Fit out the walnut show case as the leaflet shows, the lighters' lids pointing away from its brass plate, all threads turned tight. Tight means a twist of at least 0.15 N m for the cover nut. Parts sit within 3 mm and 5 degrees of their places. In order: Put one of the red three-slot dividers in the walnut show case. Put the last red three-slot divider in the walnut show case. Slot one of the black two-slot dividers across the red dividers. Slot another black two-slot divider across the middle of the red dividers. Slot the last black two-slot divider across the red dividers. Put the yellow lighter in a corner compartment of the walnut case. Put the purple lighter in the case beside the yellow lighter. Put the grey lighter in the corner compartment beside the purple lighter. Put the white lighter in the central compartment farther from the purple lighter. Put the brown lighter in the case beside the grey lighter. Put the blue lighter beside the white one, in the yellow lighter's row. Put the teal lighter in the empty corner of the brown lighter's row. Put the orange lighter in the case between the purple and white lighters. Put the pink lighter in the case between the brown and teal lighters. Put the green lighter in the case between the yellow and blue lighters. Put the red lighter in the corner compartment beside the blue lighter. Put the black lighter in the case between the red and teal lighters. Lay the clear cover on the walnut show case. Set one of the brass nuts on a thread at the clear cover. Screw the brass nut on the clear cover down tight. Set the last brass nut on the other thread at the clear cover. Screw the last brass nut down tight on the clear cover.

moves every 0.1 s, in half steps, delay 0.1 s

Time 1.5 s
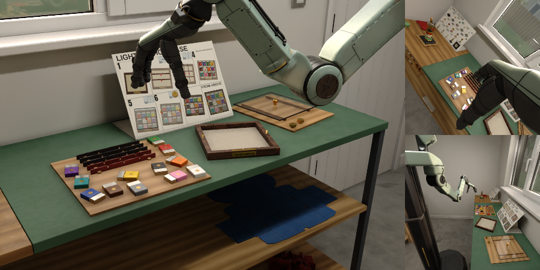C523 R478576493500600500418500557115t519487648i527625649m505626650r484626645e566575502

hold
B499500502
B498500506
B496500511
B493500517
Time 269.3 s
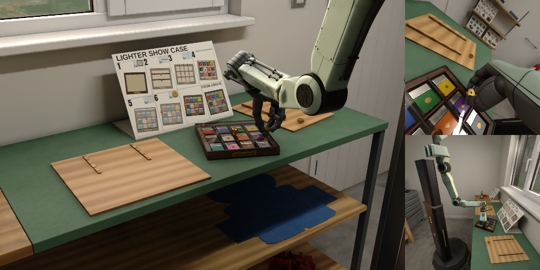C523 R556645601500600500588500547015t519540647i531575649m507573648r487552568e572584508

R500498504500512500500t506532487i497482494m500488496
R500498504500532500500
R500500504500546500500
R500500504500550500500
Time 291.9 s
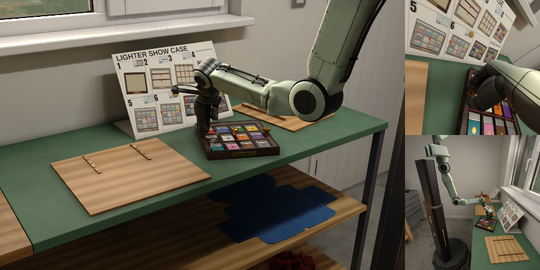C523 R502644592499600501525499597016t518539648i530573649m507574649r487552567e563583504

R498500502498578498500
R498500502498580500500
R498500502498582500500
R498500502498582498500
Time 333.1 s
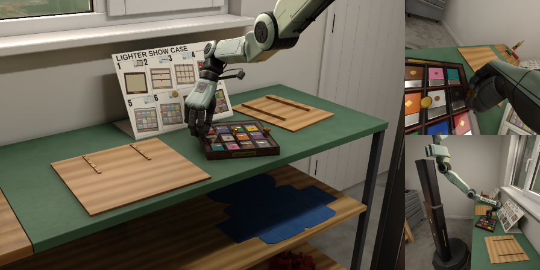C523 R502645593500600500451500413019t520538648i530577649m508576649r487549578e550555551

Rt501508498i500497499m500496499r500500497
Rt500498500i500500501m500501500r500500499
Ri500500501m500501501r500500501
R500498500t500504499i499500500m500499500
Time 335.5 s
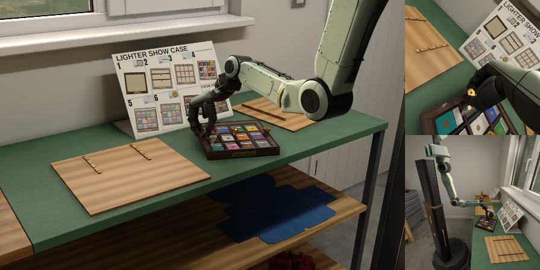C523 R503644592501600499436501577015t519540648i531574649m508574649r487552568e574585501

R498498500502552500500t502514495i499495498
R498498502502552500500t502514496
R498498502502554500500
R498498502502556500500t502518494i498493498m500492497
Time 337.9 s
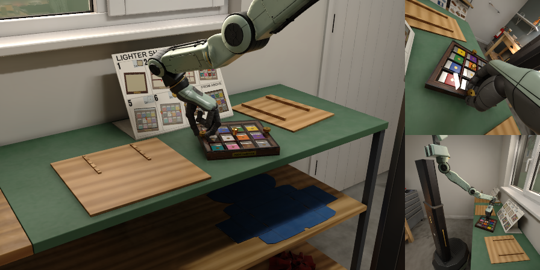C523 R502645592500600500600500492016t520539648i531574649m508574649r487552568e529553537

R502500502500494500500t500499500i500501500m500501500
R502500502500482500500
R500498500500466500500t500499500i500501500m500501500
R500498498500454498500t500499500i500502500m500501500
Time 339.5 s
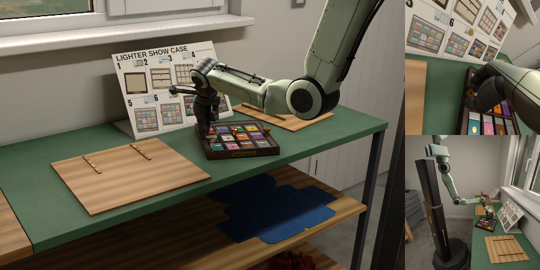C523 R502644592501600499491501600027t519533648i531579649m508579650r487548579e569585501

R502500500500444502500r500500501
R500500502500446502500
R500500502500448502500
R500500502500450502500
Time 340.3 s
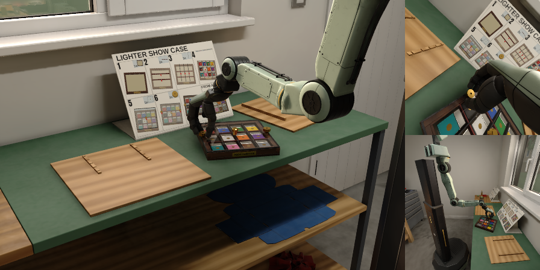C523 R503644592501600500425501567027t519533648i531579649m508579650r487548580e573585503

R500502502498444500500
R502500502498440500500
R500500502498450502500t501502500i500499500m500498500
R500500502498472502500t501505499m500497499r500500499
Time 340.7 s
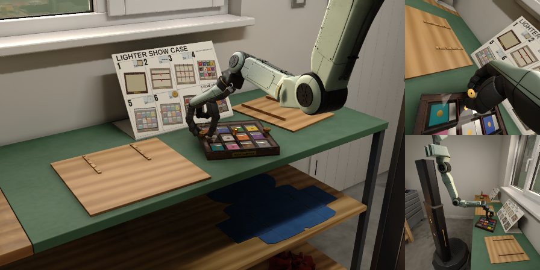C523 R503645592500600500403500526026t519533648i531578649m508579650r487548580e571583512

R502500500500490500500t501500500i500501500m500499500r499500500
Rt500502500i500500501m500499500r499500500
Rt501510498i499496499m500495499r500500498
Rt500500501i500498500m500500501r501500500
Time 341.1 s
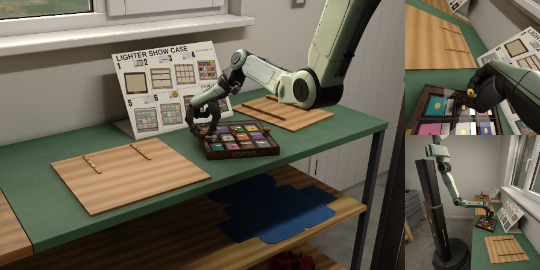C523 R503644592500600500402500521021t520537648i530578650m508576649r486548579e571582513

hold
R498500500t500502500m500499500r500500501
R498500500498500500500t501512496i499495498m500494497r500501498
Rt502519494i499491498m499490496r500500496
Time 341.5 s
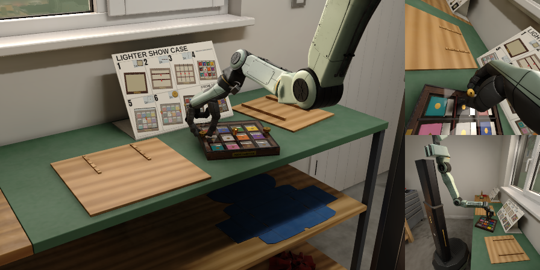C523 R503645592500600500402500521021t520537649i531577650m508576650r487548579e571582514

Rt502519494i499491498m499491497
R498498498500514500500t502520494i499491498m499491497r500500497
R498498498500540500500t502523492i499490497m500491497r500500497
R498498498502556500500m500492497r500500497
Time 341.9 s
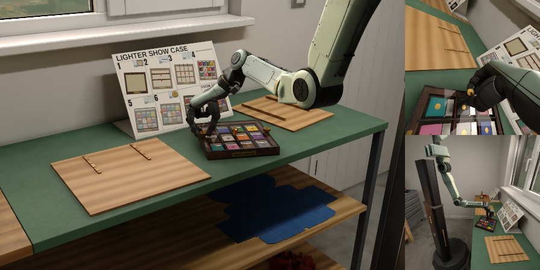C523 R503645592500600499406501534015t519539648i531574649m507572649r487549574e572583510

R498498498502560500500t503521493i498491497m500493497r500500497
R498498498502558500500t503518494i498492497m500494497r500501497
R498498500502556500500t504516495i498493498r500501497
R498498500500554500500t504516495i499494498m500495498r500501497
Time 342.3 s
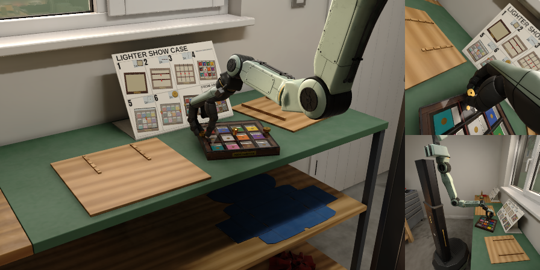C523 R503645592500600499426501567015t518539648i531574649m508572649r487549571e574585502

R498498500500552500500
R496498500502552500500t503516495i499493498r499501498
R496498500502554500500
R496498500502556500500
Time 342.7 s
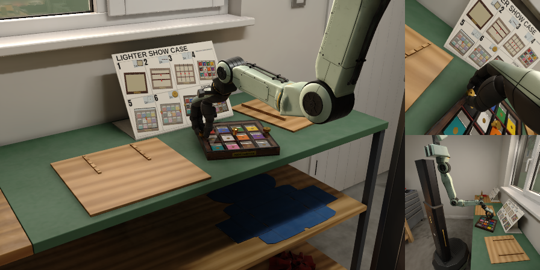C523 R503645592500600499463501593015t518539648i531574649m508573649r486551568e573585499

R496498500502556498500r500501499
R496498502500558498500t504515495
R498498502500564500500
R498498502500568498500t505515496
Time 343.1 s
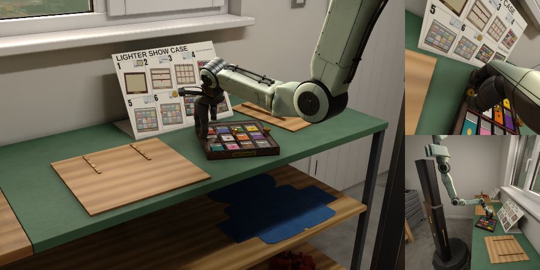C523 R502645592500600499500501600016t517539648i531574649m508573649r486551567e567584502

R496498502500570498500
R498500502502568498500t505517495m500493497
R500498502502544498500
R500498502500518498500
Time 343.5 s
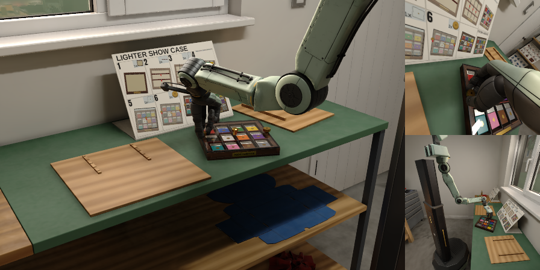C523 R502645592500600500547500588015t517539648i531573649m508574649r486551567e557581508

Rt507515495i498495498
hold
Rt508519494i498493498m500492497r500500501
Rt509529489i498487496m499487494
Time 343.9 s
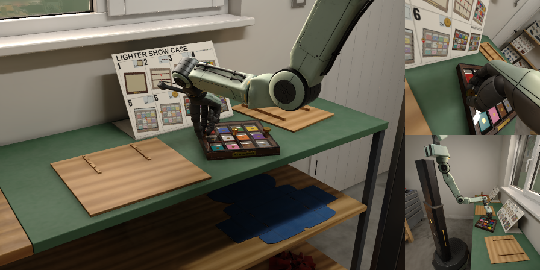C523 R502645592500600500550500587016t517539648i530574649m508574649r486551567e556580509

R500498502500504500500t509533487i498485495m499485493
R500498502500520500500t509534486i497484494m499484493
R498498504500540500500
R498498504500550500500t509532487m500487494
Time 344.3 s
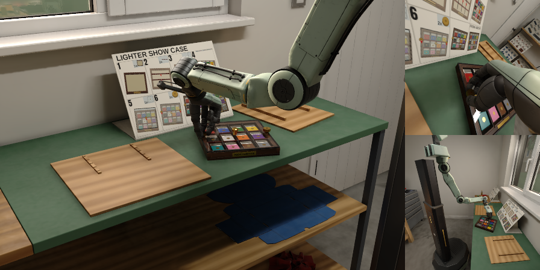C523 R502645592500600500559500581013t518540648i531573649m507572648r486552568e552578511

R498498504500550500500t509530488i497485495m500488495
R500498504500550498500t509528489i497486495m500489495r500500499
R500498502500546498500t510526491i498488496m500490496
R500500502500530500500t510524491i498489496m500491496
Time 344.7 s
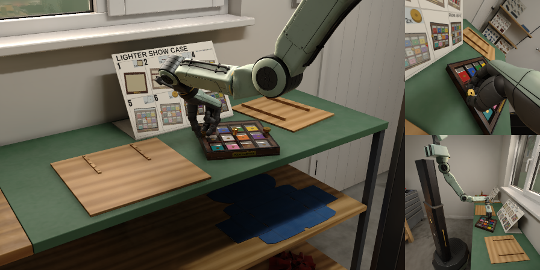C523 R502645592500600500584500555014t516540648i531573649m507572649r486551567e543572519

Rt511523492
Rt511521493i497490497
Rt504522492
R502500500500506500500t502526490i497489496m500488495
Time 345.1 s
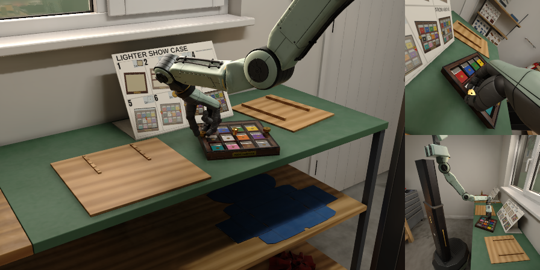C523 R502645592500600500588500547014t523540648i531573649m507573649r486551567e542571520

R502500500500522500500
R502500500500538500500t502525491
R502500500500546498500
R502498500498548498500
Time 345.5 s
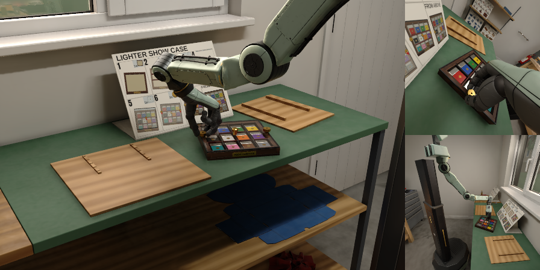C523 R502645592500600500596500530015t521539648i530573649m508574649r486551567e536565526

R502500500498546500500
R502500498498542500500
R502498496500526500500t501525490i499492497m499486494
R501500494500510500500
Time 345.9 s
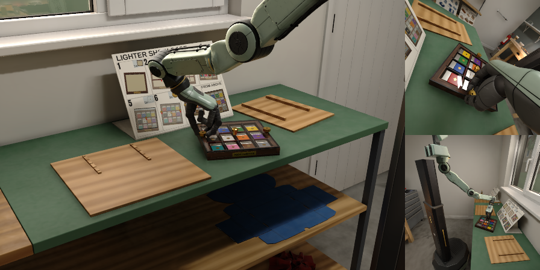C523 R502644593500600500600500498014t523540648i529570648m508575650r486551567e529555535

Rt497523491i500494498m499485493
Rm500484493
Rt496517494i499495499m500487495
R499500494498496500500t499506498i499499499m500496498
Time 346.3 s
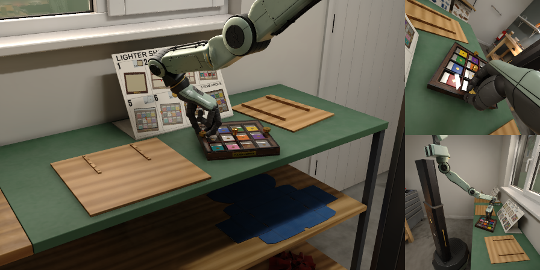C523 R502645593501600500600499496010t526542647i530568648m509575650r486551567e529555536

R499500494498490500500t500500499i499501500m499500500
R499500494500474500500t500500499i500501500m499501500
R499500494500456500500t499500500i500501500
R499500494500444502500t499500500i500501500m500501500
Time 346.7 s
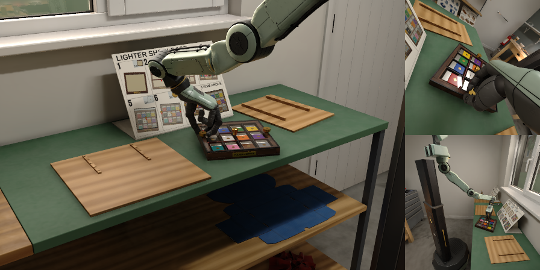C523 R502644593501600499599499515014t528541647i530571648m507576650r486551567e533561530

R499500494500442502500t498498500i500502499m500503500
R500500496500460500500t498498500i500502499
R500500498502480500500t498498500
Ri499500500
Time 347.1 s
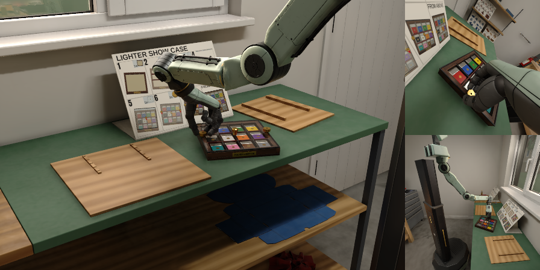C523 R502644592500600499590500543020t527538648i530574648m507579650r486551567e541570522

R500502500500498500500t498500500
Ri499499500
hold
Rt493496501i501506502m501498500r501497513
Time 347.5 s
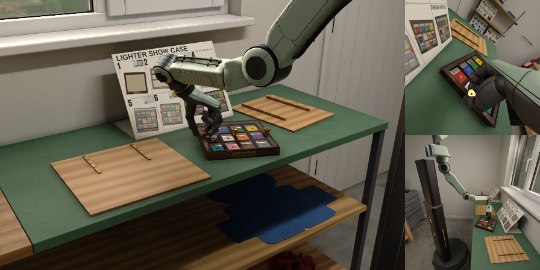C523 R502645592500600499590500543021t526537648i529574648m507579650r486551567e541570521

R500498498502500500500i502506502m501495500
R502498496t495497501
Rm500495500
Rt501514497i499493499m499495498r500500499
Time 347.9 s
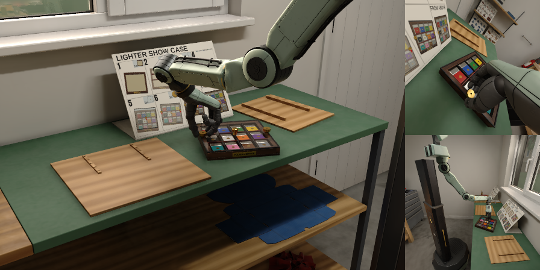C523 R502644592500600500590500543025t519533649i531580650m508574650r487548580e541571521

Rt500503500i500499500m500498500r499500500
R498500500500504502500i500496500
R500498502500520500500t500498500i501497500m501500500r500500501
R500500502500536500500
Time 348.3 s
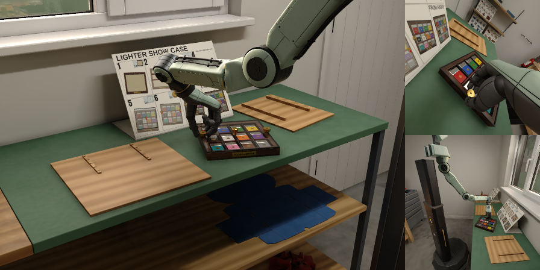C523 R502644592500600500593500537020t519536649i531575650m508574650r486548580e540569522

R500500502500544500500t501508498i500498499m499496498
R500500500500546500500t502522494i498493498m499489496r500500497
R500498500500546500500t504534487i497487495m498483492r500500496
R500498500500542500500t505535486i497485495m499482492
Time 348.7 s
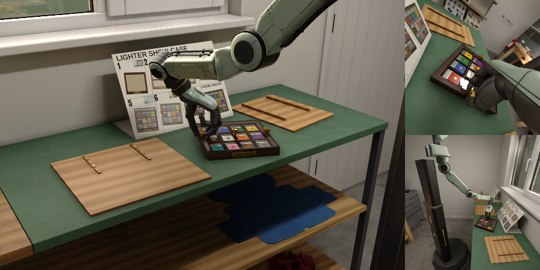C523 R502645592500600501600500504015t518538648i531573649m508572650r487548577e532560531

R502498500498526500500r500500496
Rt506530489i498486495m500484493
Rt505523493i499491497m500488495r500500497
Rt505523492r500501497
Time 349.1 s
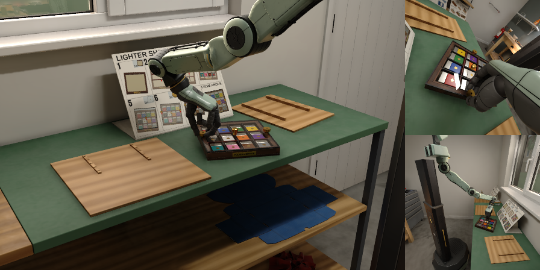C523 R502645592500600500600500493015t518539648i531572649m508572650r487548573e530555535

Rt504518494i498493497m499491496r500500498
R502498500500496500500t501506498i499498499m500497499r500500501
R502498500500490500500t499500500i499500500m499500500
R500498500500474500500t499500500i500501500m500501500
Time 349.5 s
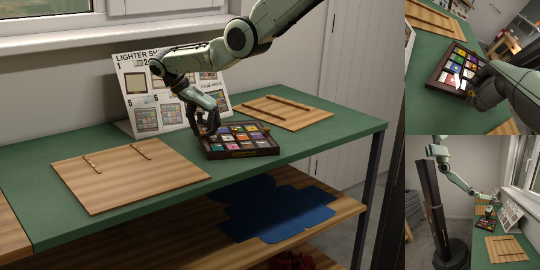C523 R502644592500600500600500496017t517537648i531573649m508572650r487549573e531557534

R500500500500456500500t500501500m500501500
R500500500502444500500t500500499i500501500m500501500
R500500498502440500500t500498499i500503500m500503499
R500500498500456500500t501496499i500505500m500506499r500500502
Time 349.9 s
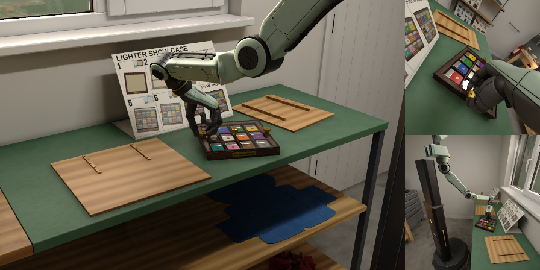C523 R502644592500600500592500539022t517535648i531576649m508575650r487549574e539568523

R500502500500480500500t502497501r500500504
R500502502502494500500i500503501r500500505
Rt501500501i500500501m500501501
Rt501501500i500500501r500500502
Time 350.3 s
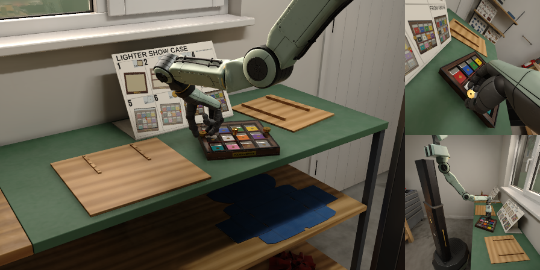C523 R502645592500600500590499544028t519532649i531580650m508580649r487549578e541571521

Rr500500501
Rt501503500i500498500m500499500r500500501
R498500498t500505500i500495500m500495500
R498500498498500502500t500505500i500494500m500495500
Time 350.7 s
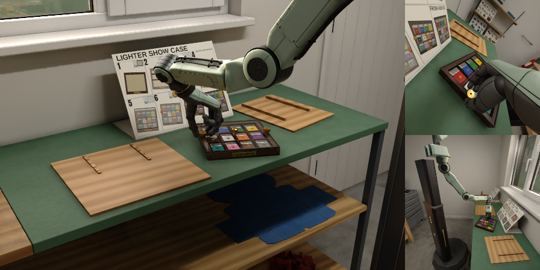C523 R502644592500600501590500543024t520535649i531577650m508578650r487549579e541571521

Rt500505500i500495500m500495500
Rt500503499i500497499m500498499
Rt501513496i499493497m500495497r500500497
R500500500500504500500t502521493i498489496m500491496r500500496
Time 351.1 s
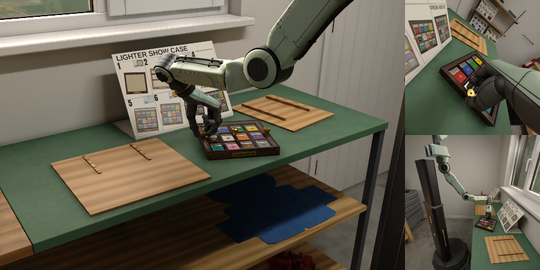C523 R502645592499600500590501543016t520539648i531574650m508574649r487549578e542571521

R500498500500518500500t502521492m500492496
R500498500500534500500t502523492i498488496m500491496r500500497
R500498500500544500500t503521492r500500497
R502496500500546498500t504521493r500500497
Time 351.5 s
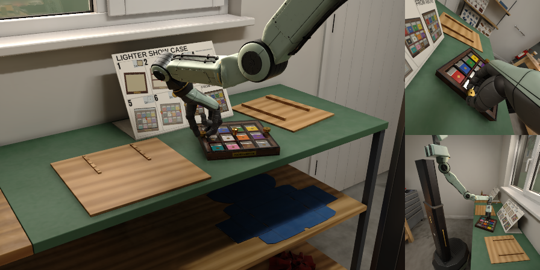C523 R502645592499600501598501518015t517540648i532573649m508574649r487549574e536565526

R502496500500546498500t506521493r500500497
R502498500498544500500t507524492i497488496m499490496r500501497
R502498500498528500500t509526490i497487495m499489495r500501497
Rt511528489i496486495m499488495r500501497
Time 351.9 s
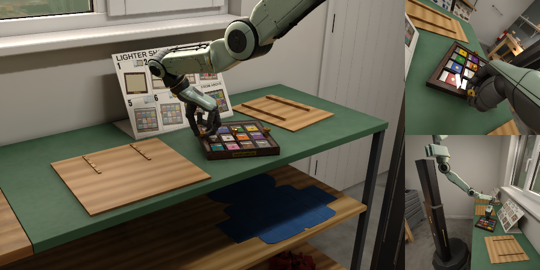C523 R502645592500600500600500493013t514540647i532572649m508573649r487550570e530555535

Rt512527490i497487495m499489495r500501497
Rt513526490
Rt510521493i498489496m500493497r500501499
R502498500500490502500t503508498i499496499m500498499r500500501
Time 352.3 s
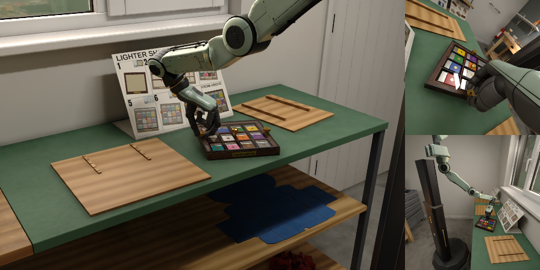C523 R502645591500600500600500493013t515540647i532573650m507571648r487551568e529555535

R502498502500480502500t499500500i499500500m501501501r500499501
R500496502500474500500t499499500m500502501r500499501
R500496502500474500500i500500499m500502500
R500498500502484500500t499500499i500500499m500502499
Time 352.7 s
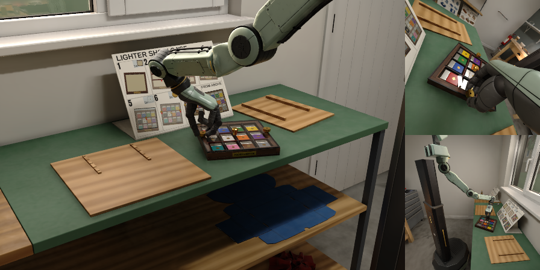C523 R502644592500600500599500512018t514537648i531574649m508574649r487550569e534562530

Rt500499500i500502500m500503500
Rt501495500i500507501m500507501r500499503
Rt504493500r500499506
Rt504495501i500504500r500499507
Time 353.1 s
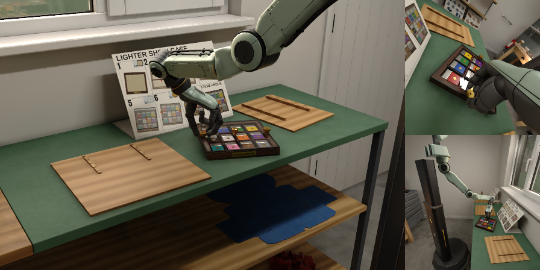C523 R502644592500600500599500512028t515533648i531580650m508580649r487549572e534563529

R500492500500498500500t504498501i499501500r500500507
R500470498500496500500r500500505
R502454496500488500500t501498500i500503500m500503500
R507454493500474500500t501494500i500506500m500507500
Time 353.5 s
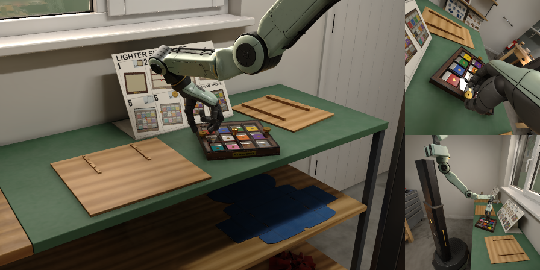C523 R502638592500600501599500517032t519531649i531581650m508581649r487549579e537566526

R509458491500462500500t501490500i500509500m500510500r500500501
R511460489500458500500t501489500i500511500m500511500
R513458486500454500500t500491500i500509500m500509500
R513454486500450500500
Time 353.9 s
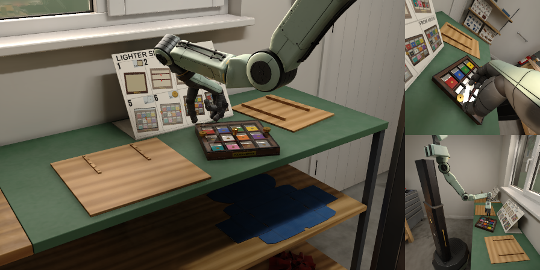C523 R505627589499600500586501551057t520518649i531594650m508595649r487549580e546574517

R513450486500446498500
R515448486500440498500
R514448484500436500500
R516448482502432500500
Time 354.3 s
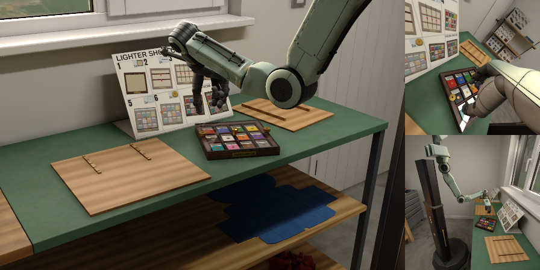C523 R507617586499600500560501580060t519517649i531595650m508596649r487549580e557581507

R518446482502430500500
R516452484500436500500
R513462488500448500500
R507478493500470500500
